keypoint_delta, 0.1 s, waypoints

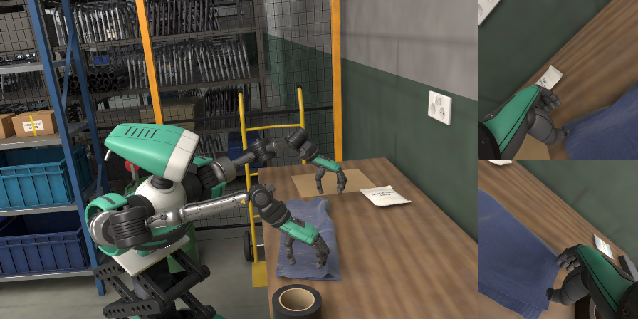R 116 594 923, 0 100 0, 99 0 -12, 51, tips 15 14 124, 21 80 125, 4 80 125, -13 81 122, -28 83 110. L 269 580 1327, 1 100 1, -99 1 12, 47, tips 15 -16 125, 21 -78 126, 4 -78 126, -13 -78 121, -27 -80 109. Camera 642, -3 31 95, 100 10 0

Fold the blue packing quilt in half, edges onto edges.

R524501502494499501502500496t500500500i500500501m500499500l500500500 L499500500505500499496500500t500500500i500501500m500500500r500500500l500500500
